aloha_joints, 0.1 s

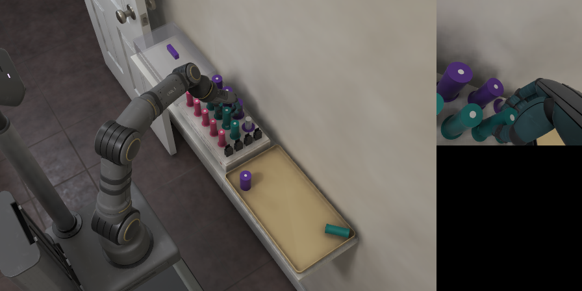R joints -25 14 3 98 -40 55 78, 509 142 116, 0 0 -100, 86 -51 0, 20, tips 13 22 105, 18 55 105, 3 55 105. Torso joints 478. Base. Camera 12 -651 1347, 28 48 -83, 83 -56 -4
[-0.434, 0.241, 0.055, 1.702, -0.697, 0.953, 1.368, 0.25, 0.013, 0.022, 0.105, 0.018, 0.055, 0.105, 0.003, 0.055, 0.105, 0.478, 0.000, 0.000, 0.000]

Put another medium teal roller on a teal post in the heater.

[-0.436, 0.250, 0.051, 1.716, -0.707, 0.934, 1.385, 0.06, 0.013, 0.031, 0.102, 0.017, 0.050, 0.104, 0.003, 0.050, 0.104, 0.478, 0.000, 0.000, 0.000]
